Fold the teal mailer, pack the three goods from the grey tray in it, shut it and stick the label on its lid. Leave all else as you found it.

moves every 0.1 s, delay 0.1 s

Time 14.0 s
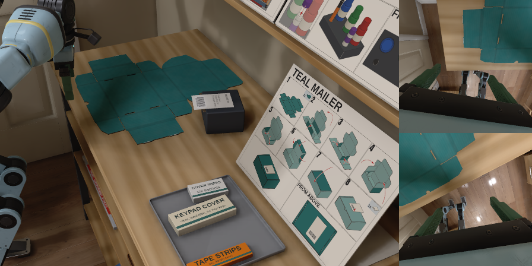C535 R413665540500600501518501402110e387625469 L393659648500600500518500402110e352620711

hold
B500498501
B501494505
B503489510
B505483515
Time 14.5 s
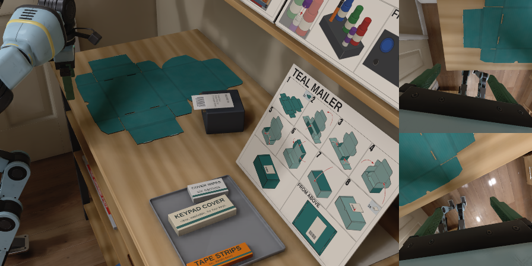C535 R414665540500600501519501402110e388625469 L393659647500600500519500402110e352620710

B506477520
B506473524
B507470526
B508467528
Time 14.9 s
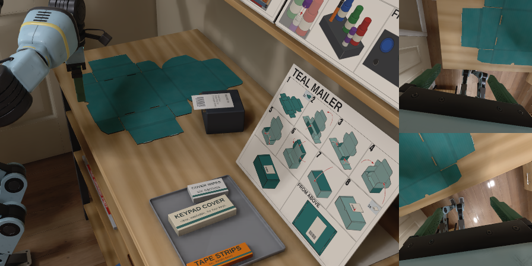C535 R422665537500600501526501404110e403625465 L393659643500600500526500404110e347620702

B509465530
B509465531
B509465531
B508467529
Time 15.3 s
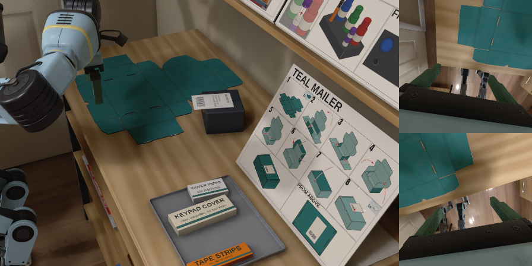C535 R432665535500600501534501406110e416625461 L394659638500600500534500406110e344620695

B508469527
B507472524
B506476521
B505481517
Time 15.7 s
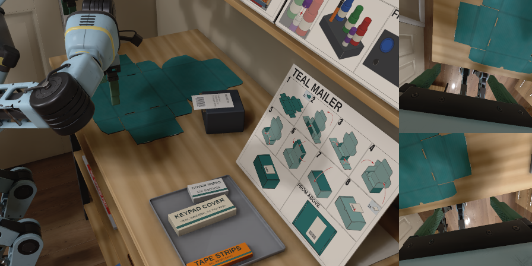C535 R442665533500600501542501409110e435625459 L396659632500600500542500409110e340620683

B503486512
B502492507
hold
hold
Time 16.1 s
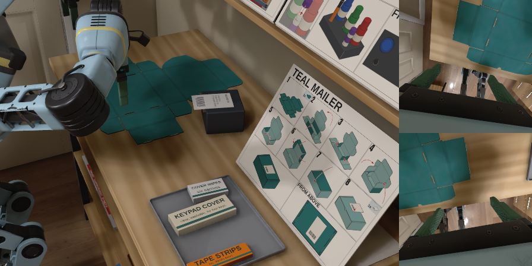C535 R445665533500600501544501410110e440625458 L396659631500600500544500410110e339620681

hold
hold
hold
R514509511500500500460 L517512509500500499460
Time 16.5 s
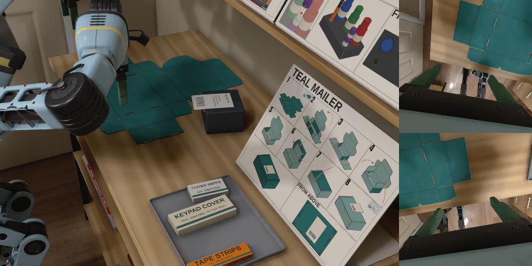C535 R445665533500600501544501410110e439625458 L396659631500600500544500410110e339620681

R528519522500500499460 L533523518500500499460
R535523526500500499460 L541528521500500500460
R535522525500500500460e511505525 L541527519500500499460e520511495
R534522523500501500460e510505526 L539527518501501499460e520510494
